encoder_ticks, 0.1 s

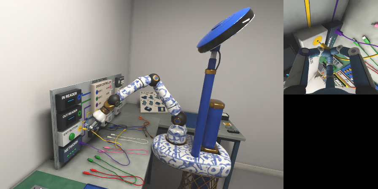R joints 14 36 52 98 124 -24 75, 626 274 191, 54 35 -77, -84 24 -48, 1, tips 0 -8 131, 8 1 135, -8 1 136. Torso joints 573. Base. Camera 137 1055 663, 19 -95 -24, -97 -22 8
2210,2461,2641,3167,3460,1772,2901,1,0,-8,131,8,1,135,-8,1,136,573,0,0,2048

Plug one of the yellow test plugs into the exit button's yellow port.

2204,2470,2639,3153,3460,1762,2897,5,0,1,125,-13,-8,117,14,-8,117,573,0,0,2048
